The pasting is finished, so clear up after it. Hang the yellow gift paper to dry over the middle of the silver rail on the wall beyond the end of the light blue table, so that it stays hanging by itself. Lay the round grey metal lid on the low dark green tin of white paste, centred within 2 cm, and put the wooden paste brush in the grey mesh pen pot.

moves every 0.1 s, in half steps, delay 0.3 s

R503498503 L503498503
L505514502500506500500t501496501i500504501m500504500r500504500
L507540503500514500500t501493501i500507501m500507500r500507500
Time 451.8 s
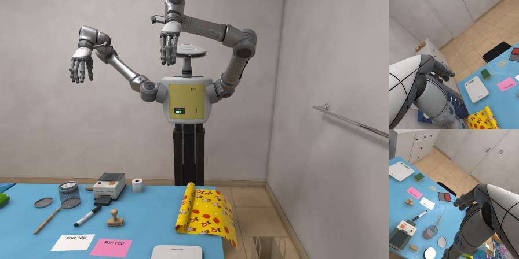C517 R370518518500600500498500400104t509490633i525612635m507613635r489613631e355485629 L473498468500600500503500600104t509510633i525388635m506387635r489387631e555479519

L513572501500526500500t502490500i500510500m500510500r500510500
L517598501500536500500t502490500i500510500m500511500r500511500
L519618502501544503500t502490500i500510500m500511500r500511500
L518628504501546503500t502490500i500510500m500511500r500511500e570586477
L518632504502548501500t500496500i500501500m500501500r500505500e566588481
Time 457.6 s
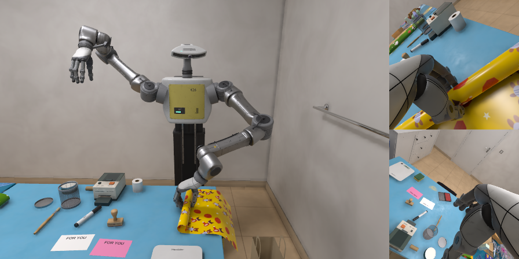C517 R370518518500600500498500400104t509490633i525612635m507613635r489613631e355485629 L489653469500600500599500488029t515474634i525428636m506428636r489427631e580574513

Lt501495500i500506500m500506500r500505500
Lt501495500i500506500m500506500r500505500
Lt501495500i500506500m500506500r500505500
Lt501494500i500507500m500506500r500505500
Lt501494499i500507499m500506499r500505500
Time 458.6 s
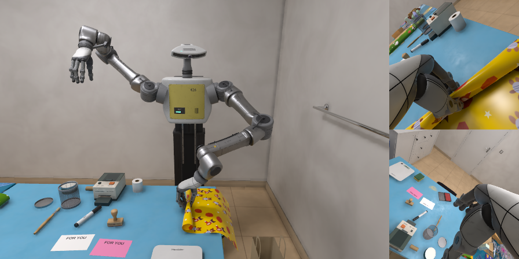C517 R370518518500600500498500400104t509490633i525612635m507613635r489613631e355485629 L489653469500600500599500488004t516464635i526443636m506444636r489442632e580574513

Lt501493498i499503499m500503499
Lt501488496i498507498m500505498
Lt502485495i497508497
Lt502485495
Lt502485495
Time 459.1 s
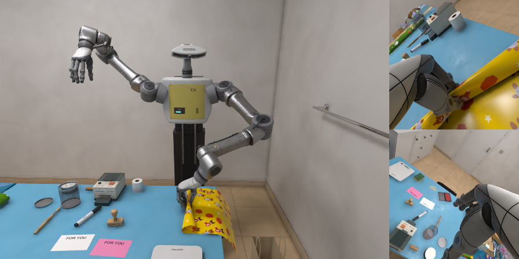C517 R370518518500600500498500400104t509490633i525612635m507613635r489613631e355485629 L489653469500600500599500488000t516461635i526445636m507446636r489448632e580574513

Lt502486495
Lt502486495i499508497
Lt502486495
Lt502485496
Lt502485496
Lt502485496
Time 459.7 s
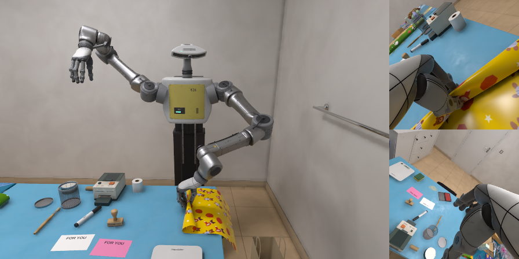C517 R370518518500600500498500400104t509490633i525612635m507613635r489613631e355485629 L489653469500600500599500488000t517462635i525446636m507447636r489448632e580574513

Lt502485495
Lt502485495m499505497
Lt502485495
Lt502485495
Lt502486495
Lt502486495
Lt502486495
L504492502t502485496
L509472500t502485496
L516446498t502485496
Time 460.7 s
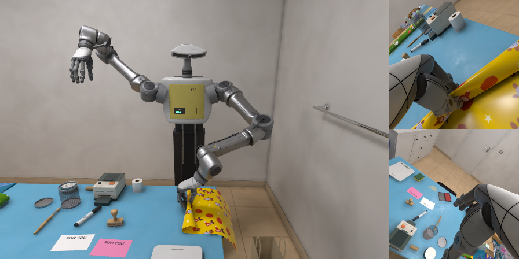C517 R370518518500600500498500400104t509490633i525612635m507613635r489613631e355485629 L489653469500600500599500488000t517461635i525446636m507447636r489448632e580574513

L523418502t502485495
L530400501t502486495e536440499
L533392500t502486495e534430498
L534390498502496501500t502486495
L538392499502490501500t502485495
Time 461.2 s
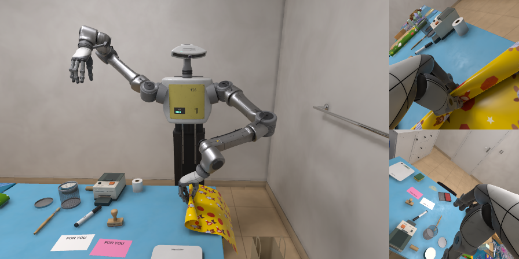C517 R370518518500600500498500400104t509490633i525612635m507613635r489613631e355485629 L492643468500600499599500489000t517461635i525446636m507446636r489448632e585569513

L544392500502484501500t502485496
L552392502503474499500t502485496
L559392500503464499500t502485496
L565394501500454500500t502486495e564428544
L571402503500446500500t502486495e565430556
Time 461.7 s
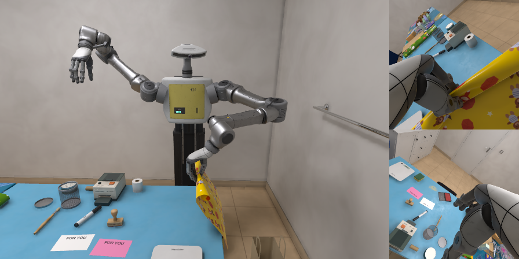C517 R370518518500600500498500400104t509490633i525612635m507613635r489613631e355485629 L501615468500600499600500495000t517461635i525446636m507446636r489448632e596552515

L571412503500442500500t502486495e556434556
L569418503502440501500t502486495e548448555
L566424504502440501500t502486495e543456555
L566426504500440500500t502486495
L566432504498440499500t502485496
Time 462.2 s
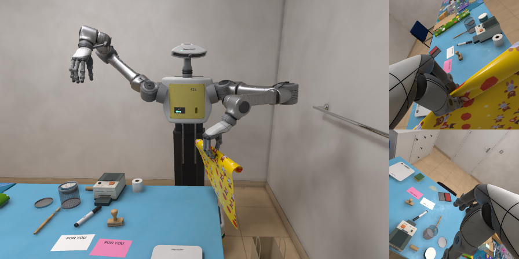C517 R371517518500600500498500400104t509490633i525612635m507613635r489613631e355484629 L518589467500600499593500537000t517461635i525446636m507446636r489448632e613534527

L566436504498440499500t502485496
L566440504498440499500t502485496
L566442504499440497500t502486495
L566448504497440497500t502486495
L565452503497440497500t502486495
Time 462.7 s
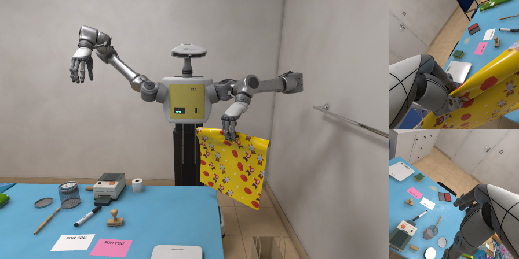C517 R371517518500600500498500400104t509490633i525612635m507613635r489613631e355484629 L535571468500600499560501580000t517461635i525446636m507446636r489448632e623523541

L565456503497440497500t502486495
L565460503495440496500t502486495
L565464503495440496500t502486496e498480505
L565468503495442496500t502485496e495480502
L565468503495440496500t502485496
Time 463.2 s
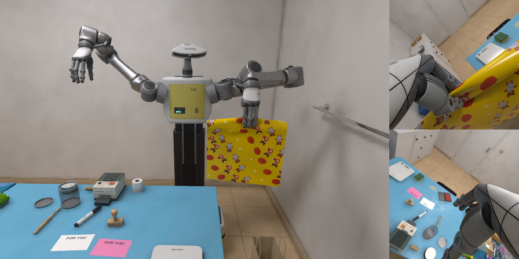C517 R371517518500600500498500400104t509490633i525612635m507613635r489613631e355484629 L553558468502600497510503599000t517461635i525446636m507446636r489448632e626517549

L565468503496440494500t502486495
L565468503496440494500t502486495
L565470503496440494500t502486495
L565470503495440496500t502486496
L562470504495440496500t502486496e483484479
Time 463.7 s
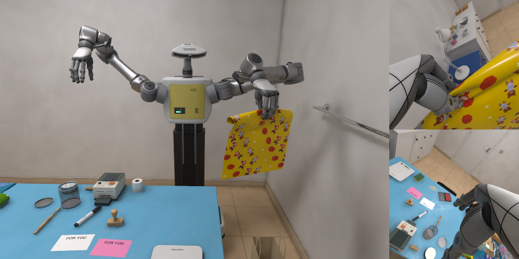C517 R371517518500600500498500400104t509490633i525612635m507613635r489613631e355485629 L568550468506600494462508592000t517461635i525446636m507446636r489448632e625513550

L562470504498440495500t502486496e479466484
L563470502498442495500t502486495e476454489
L561470501496444494500t502486495e474456488
L554474502495448496500t502486495e474454490
L540480503497460497500t502486496e475456493
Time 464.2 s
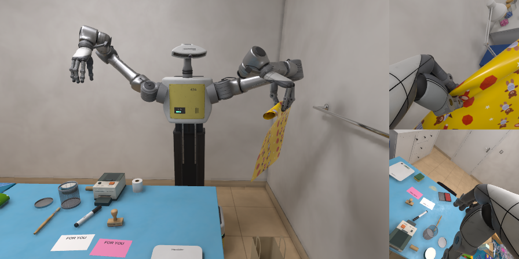C517 R371517518500600500498500400104t509490633i525612635m507613635r489613631e355484629 L587541468512599494417513555000t517461635i525446636m507446636r489448632e622508548

L527486503499474497500t502486496e480466495
L514492502t502486496e489484495
Lt502486496e494494495
L499498502501500498500t502486495
Lt502486495
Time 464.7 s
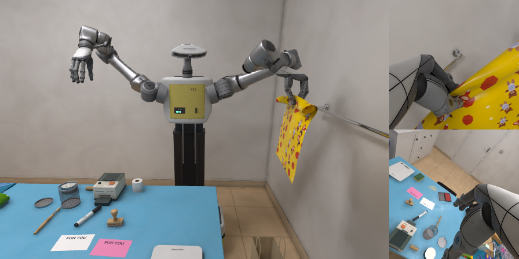C517 R371517518500600500498500400104t509490633i525612635m507613635r489613631e355484629 L599535468516599496403517519000t517461635i525446636m507446636r489448632e617497547

Lt502486495
Lt502486496
Lt502486496
L498500504t502486496
Lt502486496
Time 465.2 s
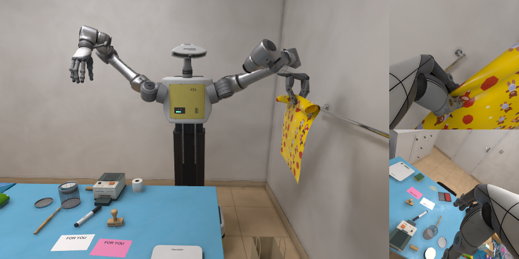C517 R371517518500600500498500400104t509490633i525612635m507613635r489613631e355485629 L600535468517598497403518516000t517461635i525446636m507446636r489448632e617496547

Lt502486495
L501500503t502486495
Lt502486495
Lt502486496
Lt502486496
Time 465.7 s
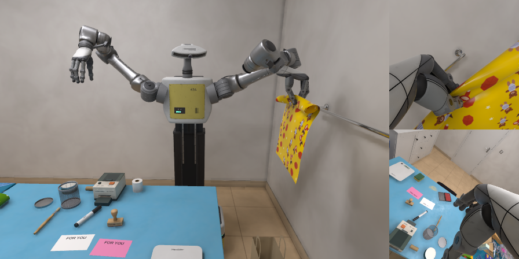C517 R371517518500600500498500400104t509490633i525612635m507613635r489613631e355485629 L600535468517598497403518516000t517461635i525446636m507446636r489448632e617496547

Lt502486496
Lt502486496
Lt502486495
Lt502486495
Lt502486495
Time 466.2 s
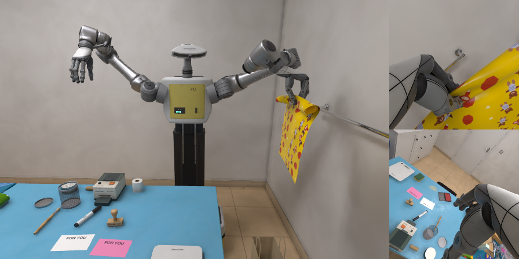C517 R371517518500600500498500400104t509490633i525612635m507613635r489613631e355485629 L600535468517598497403518516000t517461635i525446636m507446636r489448632e617496547

Lt502486496
Lt502486496
Lt502486496
Lt502486496
Lt502486495
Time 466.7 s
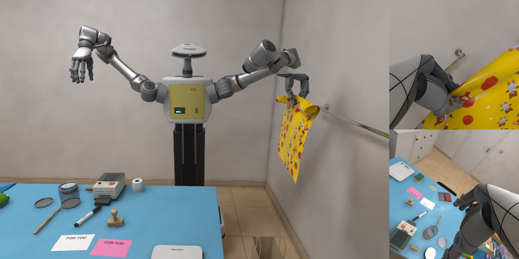C517 R371517518500600500498500400104t509490633i525612635m507613635r489613631e355485629 L600535468517598497403518516000t517461635i525446636m507446636r489448632e617496547

Lt502486495
Lt502486495
Lt502486496
L506492505t502486496
L518474513500500496500t502486496e502488514
L536454523498500490500t502486496e506478531
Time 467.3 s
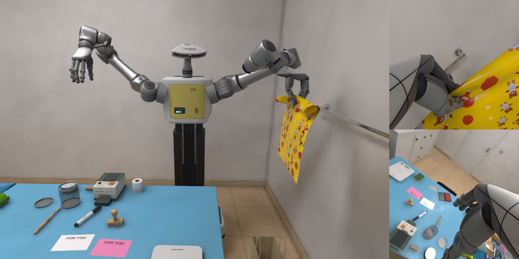C517 R371517518500600500498500400104t509490633i525612635m507613635r489613631e355485629 L600535468517598497403518516000t517461635i525446636m507446636r489448632e617496547

L555432534497502488500t502486495e510472546
L570418540497502483500t502486495e515474555
L576412541496502480500t502486495e514476557
L578412542496502480500t502486496e513482554
L578410542497500481500t502486496e515490550
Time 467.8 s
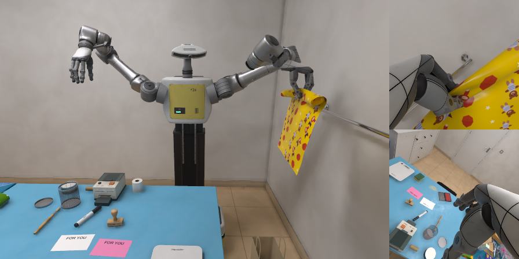C517 R371518518500600500498500400104t509490633i525612635m507613635r489613631e355485629 L607527471523597496404523517000t517461635i525446636m507446636r489448632e618493553

L578410542497500481500t502486496e517498545
L578410542496500479500t502486496e517506541
L581416545497500477500t502486495e519514540
L583426549496498474500t502486495e520520538
L584440551497496472500t502486495e521524536
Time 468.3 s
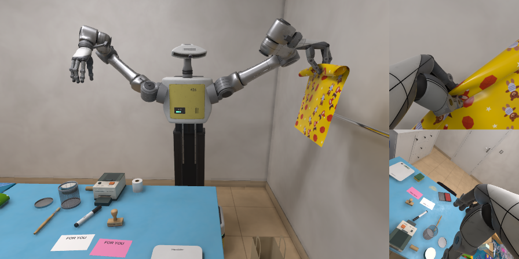C517 R371517518500600500498500400104t509490633i525612635m507613635r489613631e355485629 L628503481538592493409538517000t517461635i525446636m507446636r489448632e623489568

L581456550500494471500t502486496e522528534
L577468548501492470500t502486496
L574480549501490470500t502486496
L574490549501490468500t502486496
L575496552501488468500t502486496
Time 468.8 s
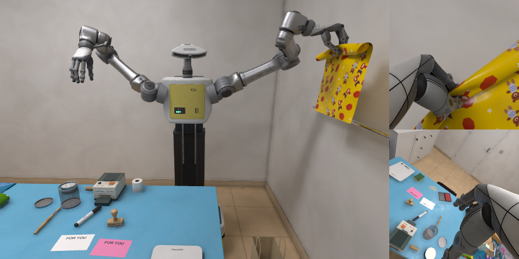C517 R371517518500600500498500400104t509490633i525612635m507613635r489613631e355485629 L650485493557582492419557515000t517461635i525446636m507447636r489449632e628494578

L575500552502488466500t502486495
L575500552500488465500t502486495
L570508549501488468500t502486495
L560524542501490474500t502486496
L543540531500494480500t502485496
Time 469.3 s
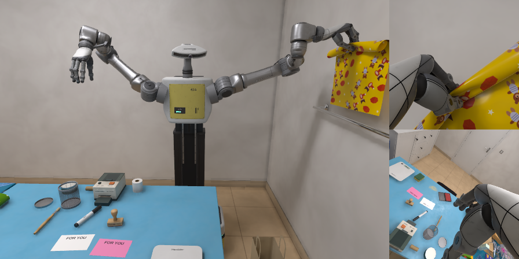C517 R371517518500600500498500400104t509490633i525612635m507613635r489613631e355484629 L670482505577563499437577509000t517461635i525446636m507446636r489448632e634505588

L521554516t502485496
L506562507t502486496
L499564502500498500500t502486495
L499566502t502486495
L497576503499500502500t502486495
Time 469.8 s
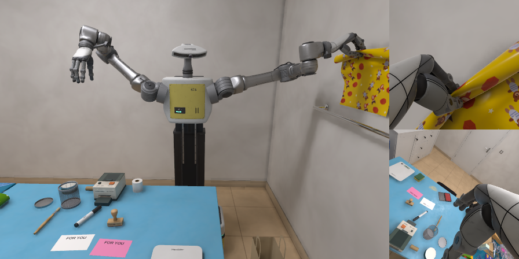C517 R371517518500600500498500400104t509490633i525612635m507613635r489613631e355484628 L684487514588547505453588505000t517461635i525446636m507446636r489448632e637514597

L496590505500502504500t502486495
L497602503499504506500t502486496
L498610504499504506500t502486496e498494505
L498616504499502506500t502485496e498488499
L495614502501502507500t502486496e499490488
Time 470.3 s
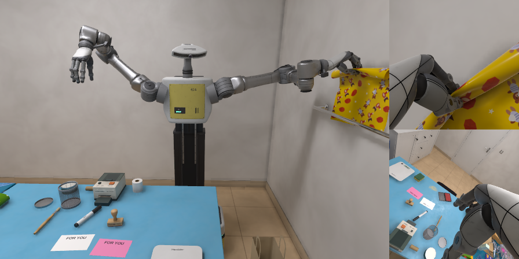C517 R371517518500600500498500400104t509490633i525612635m507613635r489613631e355484628 L684506514588547505453588505000t517461635i525446636m507447636r489449632e637516601

L490610502501504507500t502486495e499494482
L479598504499506506500t502486495e499492482
L458572505500506504500t502486495
L439546503500508504500t502486495
L430530504501508503500t502486496
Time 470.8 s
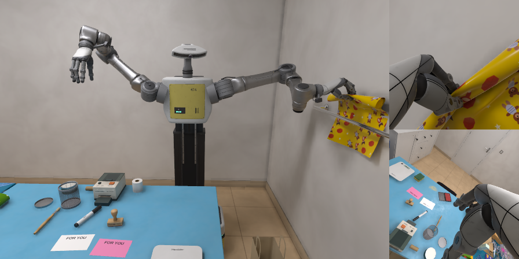C517 R371517518500600500498500400104t509490633i525612635m507613635r489613631e355485628 L683539514586551502449586507000t517461635i525446636m507446636r489449632e637515600

L437528504501506503500t502485496
L457540503499504502500t502485496
L478550501t502486495
L491548500t502486495
L497536501502500501500t502486495
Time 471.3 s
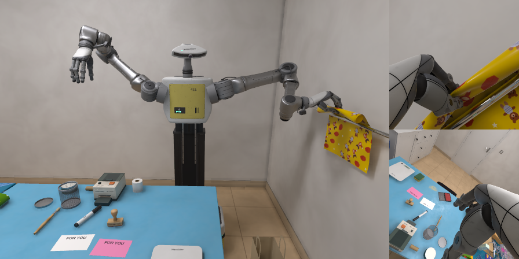C517 R371517518500600500498500400104t509490633i525612635m507613635r489613631e355484628 L670553515585553496448585510000t517461635i525446636m507447636r489449632e637514597

L498518504t502486496
Lt502486496
Lt502486496
Lt502486495
Lt502486495
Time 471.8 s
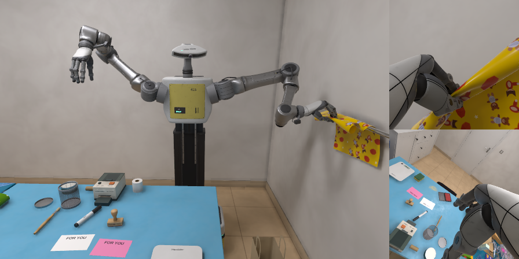C517 R371517518500600500498500400104t509490633i525612635m507613635r489613631e355484628 L667563514585553496448585511000t517461635i525446636m507447636r489449632e637514591

Lt502486495
Lt502485496
Lt502485496
Lt502485496
Lt502486495
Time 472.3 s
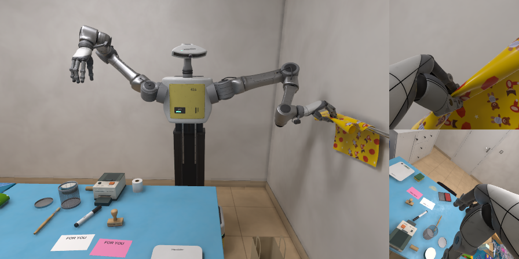C517 R371517518500600500498500400104t509490633i525612635m507613635r489613631e355484628 L667564515585553496447584511000t517461635i525446636m507447636r489449632e637514591

Lt502486495
Lt502486495
Lt502486496
Lt502486496
Lt502486496
